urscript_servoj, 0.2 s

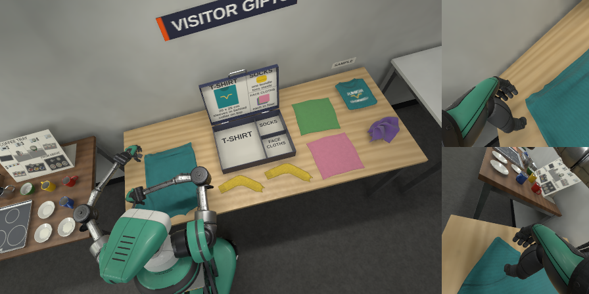R joints 109 13 -91 109 72 -58 40, 403 168 891, -1 0 -100, 47 88 0, 54, tips 15 12 125, 21 81 126, 4 81 125, -12 82 121, -28 83 110. L joints 107 35 -92 76 68 -57 41, 713 140 893, 5 -1 -100, -99 13 -5, 55, tips 15 -12 124, 21 -82 125, 4 -81 125, -12 -82 122, -27 -84 109. Torso joints 159. Base. Camera -146 -447 2270, 48 4 -87, -21 -97 -16
servoj([1.8998, 0.2350, -1.5921, 1.8972, 1.2603, -1.0179, 0.7040]) # right
rq_move(111) # right
set_thumb([0.015, 0.012, 0.125]) # right
set_index([0.021, 0.081, 0.126]) # right
set_middle([0.004, 0.081, 0.125]) # right
set_ring([-0.012, 0.082, 0.121]) # right
set_little([-0.028, 0.083, 0.110]) # right
servoj([1.8632, 0.6075, -1.6113, 1.3237, 1.1841, -1.0017, 0.7168]) # left
rq_move(110) # left
set_thumb([0.015, -0.012, 0.124]) # left
set_index([0.021, -0.082, 0.125]) # left
set_middle([0.004, -0.081, 0.125]) # left
set_ring([-0.012, -0.082, 0.122]) # left
set_little([-0.027, -0.084, 0.109]) # left
set_torso([0.159])
set_base([0.000, 0.000, 0.0000])

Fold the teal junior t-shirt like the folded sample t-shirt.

servoj([1.8693, 0.1832, -1.6257, 1.8670, 1.1794, -1.0057, 0.7710]) # right
rq_move(112) # right
set_little([-0.028, 0.084, 0.109]) # right
servoj([1.8298, 0.5538, -1.6149, 1.2325, 1.1854, -1.0000, 0.7141]) # left
